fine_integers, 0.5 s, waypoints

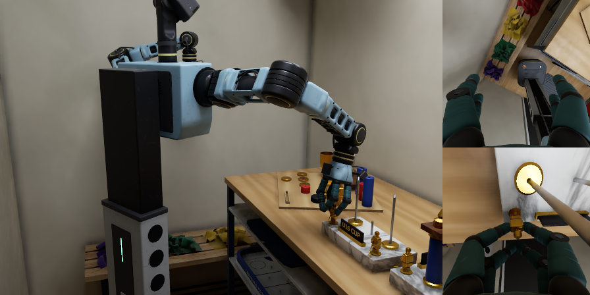R 189 -526 86, -29 8 -96, -48 -87 7, 14, tips 18 -14 129, 19 16 131, -19 4 130, -19 -4 130. L 368 241 343, 0 0 -100, 0 -100 0, 112, tips 19 66 131, 19 -66 131, -19 -66 131, -19 66 131. Base. Camera -836 -1069 534, 71 67 -23, 68 -73 -1
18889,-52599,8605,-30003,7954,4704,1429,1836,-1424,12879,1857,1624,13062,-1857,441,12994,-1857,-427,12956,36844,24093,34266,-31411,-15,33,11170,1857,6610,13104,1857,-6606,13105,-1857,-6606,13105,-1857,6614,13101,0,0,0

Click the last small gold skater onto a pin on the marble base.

18879,-52405,7258,-29970,7945,4746,0,1819,1890,10666,1857,-3274,8732,-1857,-3896,8176,-1857,3868,8359,36780,24298,34247,-31421,-18,25,11170,1857,6611,13104,1857,-6606,13105,-1857,-6606,13105,-1857,6614,13101,-4,-5,-3
